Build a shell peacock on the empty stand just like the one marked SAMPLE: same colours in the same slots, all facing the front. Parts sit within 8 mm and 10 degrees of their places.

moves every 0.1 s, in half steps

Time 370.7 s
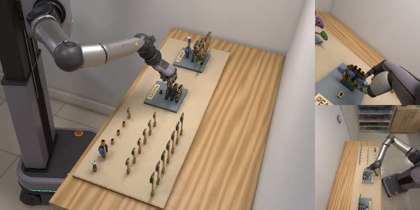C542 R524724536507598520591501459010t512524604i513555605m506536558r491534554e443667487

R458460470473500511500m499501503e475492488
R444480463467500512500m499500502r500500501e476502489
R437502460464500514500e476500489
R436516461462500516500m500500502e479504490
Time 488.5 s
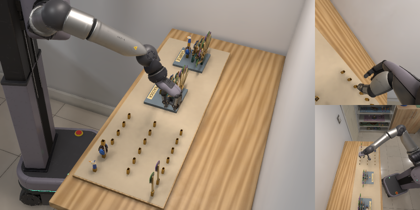C542 R524715484496599491592500460010t513523604i513556606m506536562r491534555e437637495

R477514383475500509500e496522483
R476516381475500509500
R478518380475500509500
R479520382475500509500
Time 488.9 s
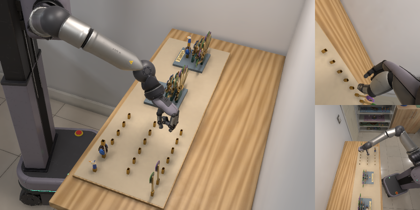C542 R520718462490597476592499460010t513523604i513556606m506536563r491534555e436642493

R478522385477500508500e510534486
R479524394478500507500e511540483
R480530410484500506500
R484536429
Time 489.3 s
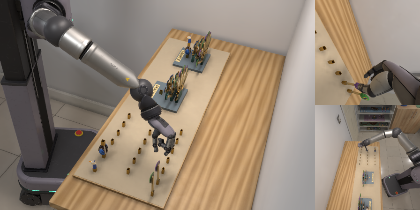C542 R516722441485592464592499460010t513523604i513556606m506536563r491534555e438648490

R489540455496502501500
R493540476
R498526494
R498512501
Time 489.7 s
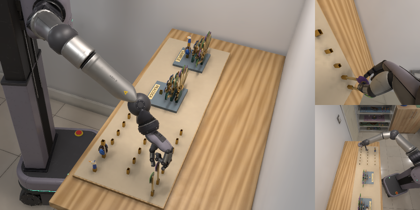C542 R515730435484591462591499460010t513523604i513556606m506536563r491534555e441653489

hold
hold
hold
Rt500504500i500495500
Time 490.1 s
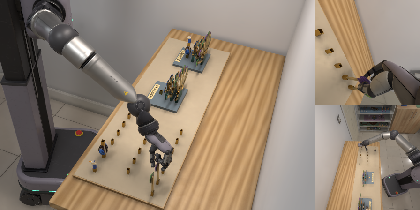C542 R515730435485591462591499460010t513523604i513555606m506536563r491534555e441653489

R500496500t500505500
Ri501494500
Rt500504500i501494500
R499498503t500504500i501494500
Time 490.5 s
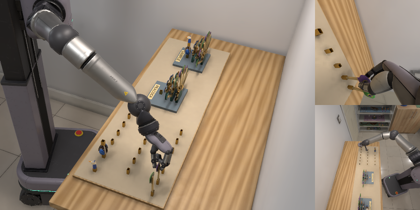C542 R515730435485591462591499460002t513528605i513549606m506536563r491534555e441654489

Rt500501500i500497500
Rt500505498i500495497m500500499
R499496503t501509497i502491496m500500497r500500498
R498482501t501512496i502489496
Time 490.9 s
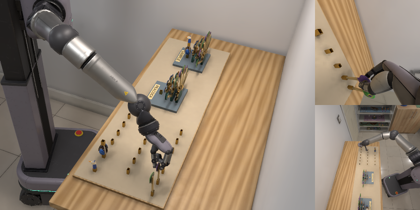C542 R515730435485591462591499460001t513529604i513548605m506537561r491534555e441654489

R499466503m500500497r500500497
R499452513502500499500i501489496m500500497
R502446528503500498500r500500498
R507452553511500495500m500500497r500500498e472476497
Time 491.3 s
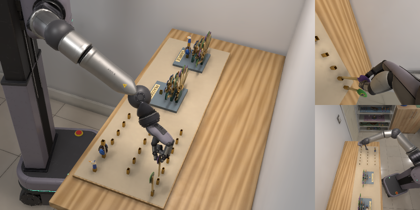C542 R515723436485592463592498460000t513529604i513547605m506537558r491534552e439650489

R510464580521500491500
R516474603528500488500m500500497r500500498
R516480614533500488500
R518484620535500488500m500500498r500501498e477488498
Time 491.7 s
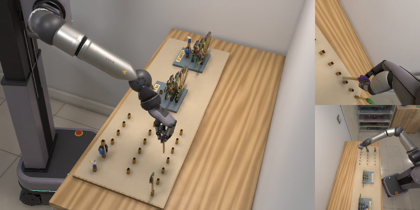C542 R518717456492598480591499459000t513529604i513547605m506537554r491534549e434645489

R516488621537500487500
R516490621538500484500
R516490621536500486500m500501499r500501499
R518492620536500486500e492500498
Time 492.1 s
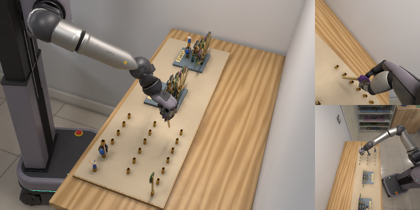C542 R522716479501600503591500459001t513529604i513547605m506537553r491535548e431643489

R518494620537500487500e495506496
R517498619537500487500e501506497
R516498614534498487500e508500502
R515500605528498488500e516492509
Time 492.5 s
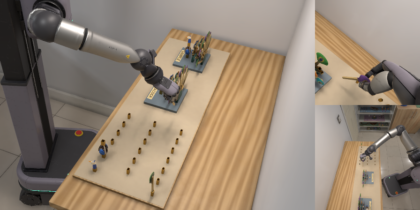C542 R526715500509596525591501460001t513529604i513547605m506538553r491535548e431643490

R512504593521500491500e522488514
R511510570514500496500e526488517
R508516548e526492517
R504514524e517496511
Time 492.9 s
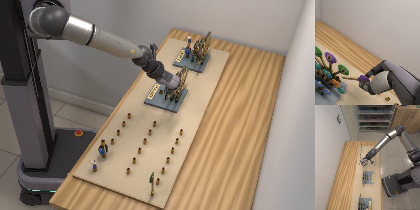C542 R528718512512594532592502460001t513529604i513547605m506538553r491535548e436641493

R499508510e508498504
Re502500499
hold
hold
Rt502512496i502490496r500499502
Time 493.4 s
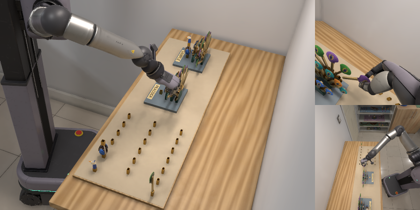C542 R528718513512594532592502460001t513529604i513547605m506538553r491535548e437640493

R499498503
hold
Rt501511496r500499501
hold
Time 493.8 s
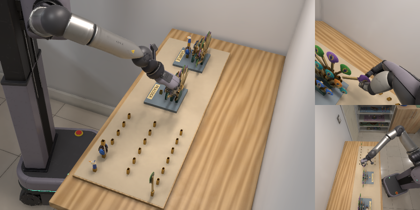C542 R528718513512594532592502460001t513529604i514547605m506538553r491534550e437640493

Rr500499501
hold
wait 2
R501504504
R500510507
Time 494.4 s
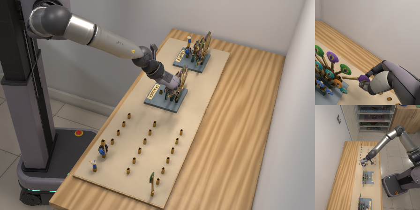C542 R528719513512594532592502460001t513529604i514547605m506538553r491533550e437640493

R501512512
R502512513
R502512513
R504514514
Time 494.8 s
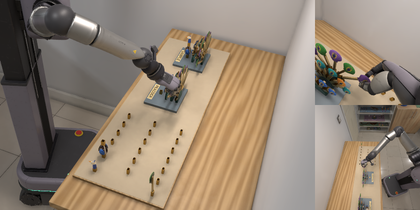C542 R528721515512594532592502460001t513529604i514547605m506538553r491533550e439640494

R504514517
R505514518
R505514518
R504512517
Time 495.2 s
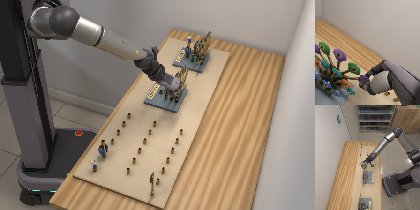C542 R529724518512594532592502460001t513529604i514547605m506538553r491533550e442642495

R502508511
hold
hold
hold
Rt501505498i501495498r500499500
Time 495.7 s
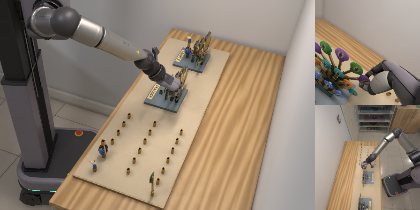C542 R529725519512594532592502460001t513529604i514548605m506538553r491533550e443642495

R499500503t499500500i500499500r500500501
Rt500499500i500501500r500501500
R499498503t500497500i500503500r500501500
Rt501496500i500504500
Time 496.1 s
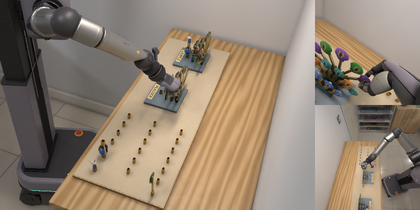C542 R529725519512594532592502460004t513527604i514550605m506538553r491534551e443643495

R498494501t500495500i499506500m500500502r500500501
R496482493t500498500m500500503r500500503
R491470482497500499500t500499500m500500504r500500504
R487468458494500502500m500497505
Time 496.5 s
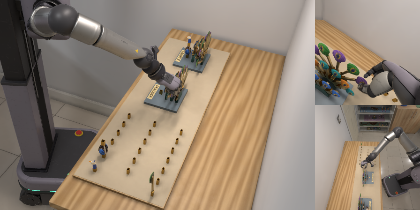C542 R529723517512594532592502460010t513524604i513555606m506538556r491534553e441641495

R483470435488500503500m500498504r500500502
R480478410478500507500m500499503e467498486
R479486394470500513500e471504486
R477492386467500515500m500500502e478504488
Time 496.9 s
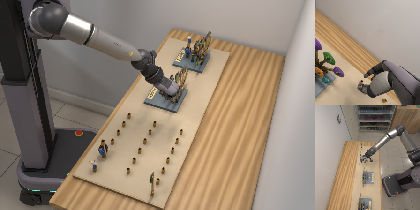C542 R525719499507598518592501460009t513523604i513555606m506536560r491534555e435639493

R477494383464500514500e487500494
R477498383461500514500m499501502e495502496
R477500383461500514500e498504497
R477502383462500516500
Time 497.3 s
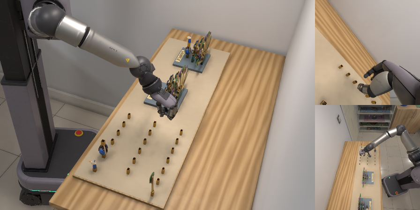C542 R521718479499600498592500460010t513523604i513555606m505536562r491534555e433640492

R477504383464500514500
R480504384464500514500
R480506384463500513500e519514499
R480508384461500514500e522518500
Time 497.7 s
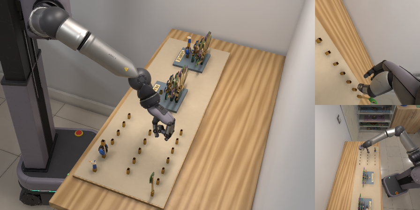C542 R517720454489596473592499460010t513523604i513556606m505536562r491534555e436641492

R477510383461500514500e525524498
R477514386466500513500e529530497
R479516394469500511500e528536496
R480524410477500508500e523542492
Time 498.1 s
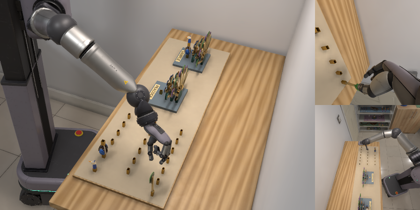C542 R513722432482587454592498460010t513523604i513556606m505536562r491534555e440647492

R484530429e517546489
R489538455494500502500e511542491
R492538474
R496526491
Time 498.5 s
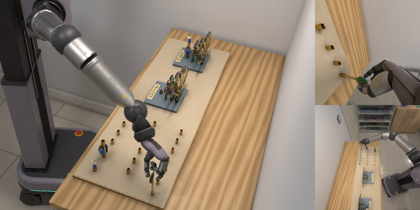C542 R511729424480585451592498460010t513523604i513556606m505536562r491534555e443654490

hold
hold
hold
hold
Rt499504501i500494500
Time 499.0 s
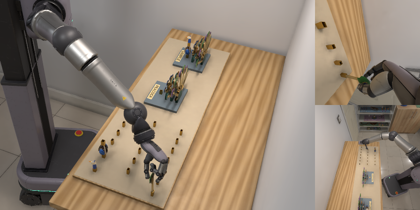C542 R511730424481585451592498460010t513524604i513555606m505536562r491534555e444655490

hold
Rt500505500i501494500
Rt500506500i501493500
Rt500506500
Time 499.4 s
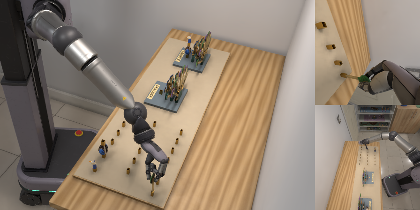C542 R511730424481585451592498460002t512528605i514549607m505537562r491534555e444655490

Rt500502499i500497499
Rt501506498i501493497m500500499r500500499
Rt502511496i502489495m501500497r500500498
R498490501t502513495i502488495r500500497
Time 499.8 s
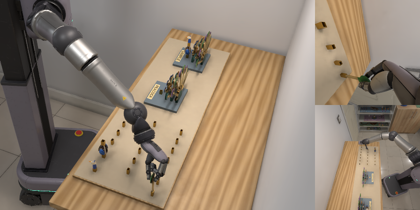C542 R511730424481585451592498461000t512529605i514547605m505537561r491534554e444655490

R498474504t502513496i502488496m500500497
R499452506502500499500t501513496m500500497r500500498
R498426508505500497500r500500498
R500416522513500494500m500500497r500500498
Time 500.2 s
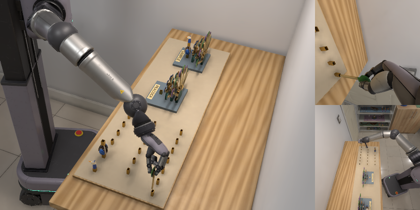C542 R511721424482586452592498460000t512530605i514548606m505537557r491534551e440652490

R504416545523500492500
R510434568533500488500t502512496i501487495m500500497r500501498e449480488
R513454585539500486500e453490488
R516476595540500485500e461496488
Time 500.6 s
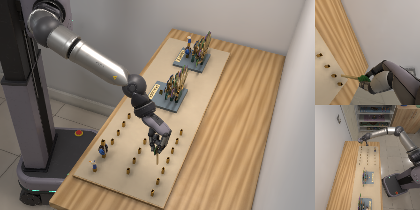C542 R513710437489595471592499460000t512530605i513548606m505537554r491535549e432647488

R515492601539500486500m500501498r500501498e467500491
R515502601539502486500
R513510599539500486500
R515516598540500485500
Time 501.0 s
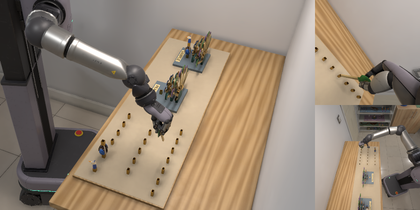C542 R515711454496600492591500459000t512530605i513548606m505538553r491535547e426647487

R515522598539500483500e478522486
R514524597539500483500e482528483
R514528597539500483500e484532484
R514530597540500485500e488532486
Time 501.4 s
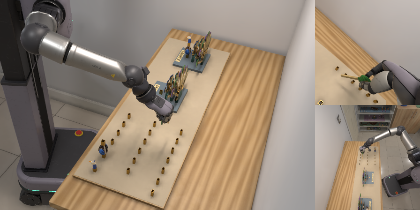C542 R519716474508598519591501459000t512530605i513548606m505538553r491535547e423650484

R513534595540500485500e493538486
R513536595540500485500e496542486
R515538594539500483500e498546487
R514536589534500487500e506538491
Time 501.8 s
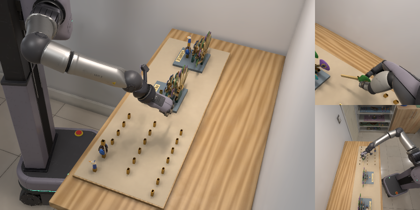C542 R522723492517589543592502460000t512530605i513548606m505538553r491535547e423657482

R512536583527500489500e518522498
R511534570517500493500
R509532554509500496500
R506524534
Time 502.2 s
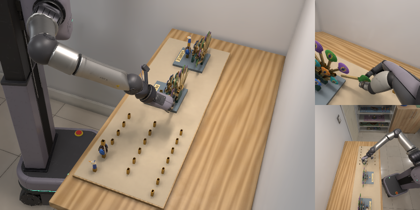C542 R524729504520583552592503460000t512530605i513548606m505538553r491535547e427658483

R502512518
R500504507
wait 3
Rr500499502
hold
hold
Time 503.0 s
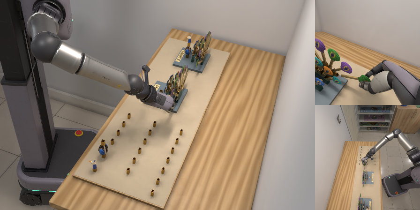C542 R524730505520583552592503460000t512530605i513548606m505538553r491534549e429657483

Rr500499501
Rr500499501
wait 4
R500500507
R502504513
R504506517
